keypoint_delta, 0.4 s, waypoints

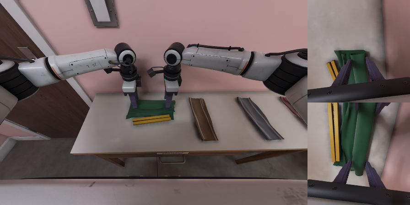R 73 435 348, 0 100 0, -1 0 100, 47. L -99 436 345, 0 100 0, -2 0 100, 48. Base. Head 0 52. Camera 1272, 0 79 61, 100 0 0

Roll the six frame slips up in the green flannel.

R500471494500500496500500505 L500470495500499499500499499 B500500500
